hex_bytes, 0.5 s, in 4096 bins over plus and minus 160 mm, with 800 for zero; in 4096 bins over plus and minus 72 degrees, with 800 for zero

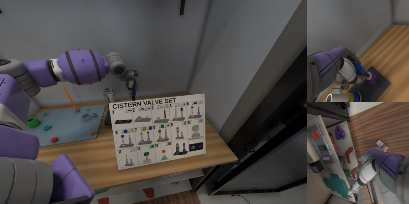R 121 662 -101, -75 13 65, 22 97 6, 96, tips 15 -12 123, 21 106 124, 4 106 125, -13 107 122. L -125 327 526, 0 100 -1, -12 -1 -99, 40, tips 15 -19 124, 24 -74 125, 6 -74 125, -10 -40 65. Base. Head 35 37. Camera 1339, 0 61 79, 100 0 0

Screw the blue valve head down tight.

8008008008008008000008008008008008008008008008008008008008038008048098101DC94A800800800800800800800800800800800800800800800800800
